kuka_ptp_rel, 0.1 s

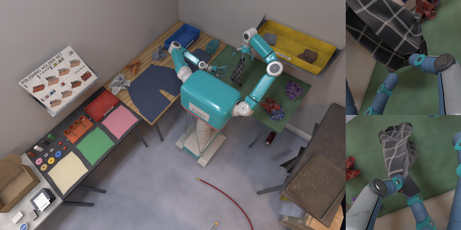R joints 128 35 -77 77 126 -102 58, 395 -24 1195, 1 -2 -100, 96 27 0, 0, tips 0 -6 125, 75 0 122, 0 6 124, -76 0 122. L joints 63 73 -84 141 -47 -14 -154, 348 69 968, 32 -93 -18, -95 -32 -1, 23, tips 0 19 123, 97 0 108, 0 -18 123, -96 0 108. Torso joints 391. Base. Camera -709 -375 2350, 30 35 -89, 65 -76 -8

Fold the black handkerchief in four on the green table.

R: PTP_REL {A1 -0.37, A2 0.05, A3 0.60, A4 0.06, A5 -0.30, A6 -0.23, A7 -2.25}
L: PTP_REL {A1 -0.62, A2 -0.08, A3 1.02, A4 -0.37, A5 -0.66, A6 1.39, A7 0.62}
L: GRIP(23.7)
